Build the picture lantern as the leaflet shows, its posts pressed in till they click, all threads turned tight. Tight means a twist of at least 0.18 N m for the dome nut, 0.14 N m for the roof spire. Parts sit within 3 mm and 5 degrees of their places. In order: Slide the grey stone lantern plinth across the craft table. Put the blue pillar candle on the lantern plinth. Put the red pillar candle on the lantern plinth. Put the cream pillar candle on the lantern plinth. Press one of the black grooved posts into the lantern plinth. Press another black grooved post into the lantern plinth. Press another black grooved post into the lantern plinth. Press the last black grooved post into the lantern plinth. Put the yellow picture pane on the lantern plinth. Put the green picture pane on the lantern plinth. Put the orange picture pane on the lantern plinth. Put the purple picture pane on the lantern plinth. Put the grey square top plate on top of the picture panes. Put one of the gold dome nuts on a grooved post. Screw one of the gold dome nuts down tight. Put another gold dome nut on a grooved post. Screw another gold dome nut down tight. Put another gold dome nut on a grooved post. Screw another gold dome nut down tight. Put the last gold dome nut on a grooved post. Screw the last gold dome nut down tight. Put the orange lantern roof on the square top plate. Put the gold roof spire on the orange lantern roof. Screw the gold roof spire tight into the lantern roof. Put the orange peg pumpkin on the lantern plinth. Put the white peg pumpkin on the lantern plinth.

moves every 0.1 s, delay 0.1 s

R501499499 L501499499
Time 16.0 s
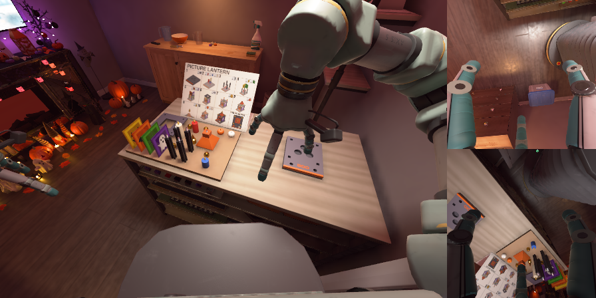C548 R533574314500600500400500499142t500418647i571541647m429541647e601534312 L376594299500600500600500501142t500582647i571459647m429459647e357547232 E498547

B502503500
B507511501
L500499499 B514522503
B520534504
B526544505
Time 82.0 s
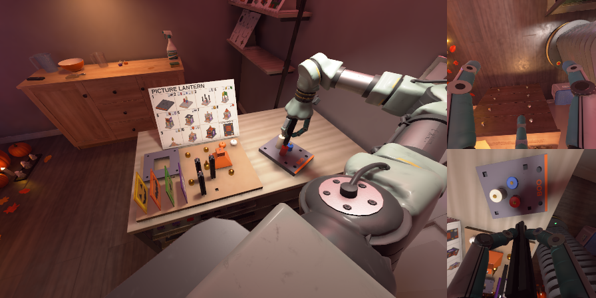C547 R573607374499600500499500400017t500484647i512507646m484509647e616549319 L359596205500600500577500563142t500582647i571459647m429459647e386547141 E460546

R564509532501517500500
R560520530501517500500
R550536524500517500500i483489489m519483487
R539548519500517499500
R525551511500514499500
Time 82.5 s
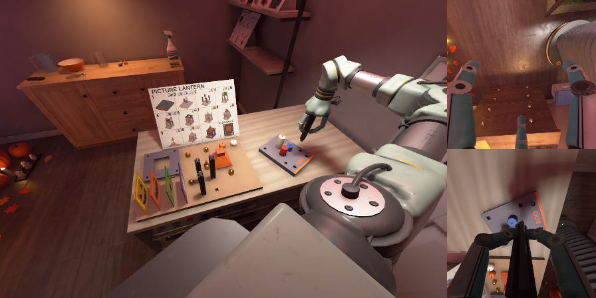C547 R596614386499600500477499403016t500484647i512507646m484509647e616549318 L359596205500600500578500563142t500582647i571459647m429459647e386547141 E460546

R514544506501511499500
R506529501
hold
hold
hold
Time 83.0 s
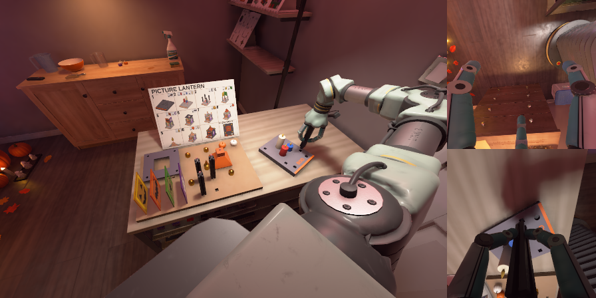C547 R601629388500600500465500406016t500484647i512507646m484509647e614552321 L359596205500600500577500563142t500582647i571459647m429459647e386547141 E460546

hold
Ri484489490m519482487
hold
hold
hold
R499498499
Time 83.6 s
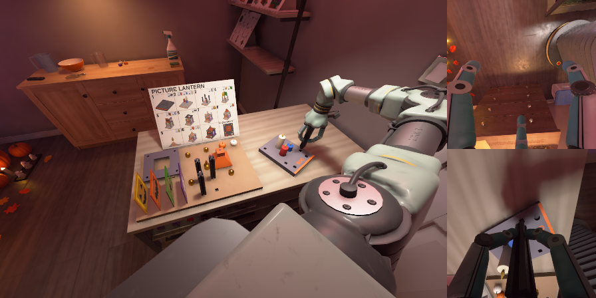C547 R601629388500600500465500406017t500484647i512507646m484509647e615552321 L359596205500600500577500563142t500582647i571459647m429459647e386547141 E460546

hold
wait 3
R500505498t499519490i485489490e499507501 Le498508502
R501511498500500499500
R501511498
R501506498
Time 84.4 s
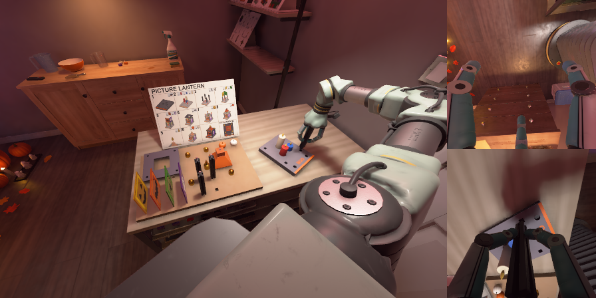C547 R601629388500600500465500406017t500484647i512507646m484509647e614552321 L359595205500600500577500563142t500582647i571459647m429459647e386547141 E460546

hold
hold
hold
hold
R500499499t499519490i486489490
hold
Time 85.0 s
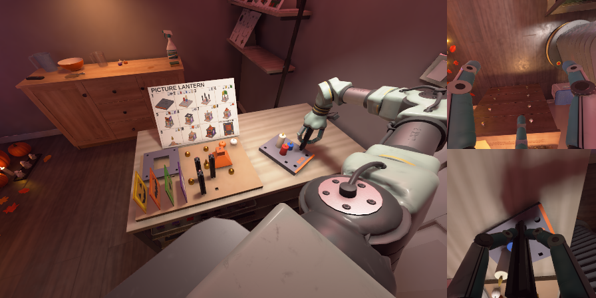C547 R601630388501600500465500406017t500484647i512507646m484509647e614552321 L359595205500600500577500563142t500582647i571459647m429459647e386548141 E460546

R500501499
R500503499
R500505499
R500506499
R500506499
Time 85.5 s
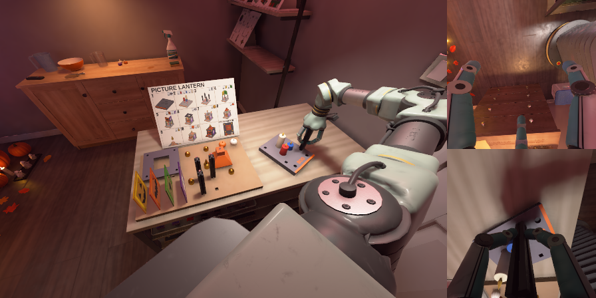C547 R601632388501600500465500406017t500484647i512507646m484509647e614552322 L359595205500600500577500563142t500582647i571459647m429459647e386548141 E460546

R500507499
R500507499t499519490i487489491
R500505499
R500498499
hold
